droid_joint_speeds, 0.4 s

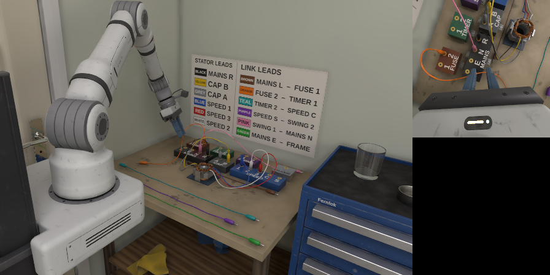R joints -25 51 87 -34 51 115, 644 161 113, 13 -43 -90, -92 -38 5, 23. Torso joints 602. Base. Camera -376 -642 602, 78 52 -36, 56 -82 3

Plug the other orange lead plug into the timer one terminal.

[0.20, -0.22, 0.28, 0.92, -0.30, -0.87, 0.79, 0.000, 0.000, 0.000, 0.000]
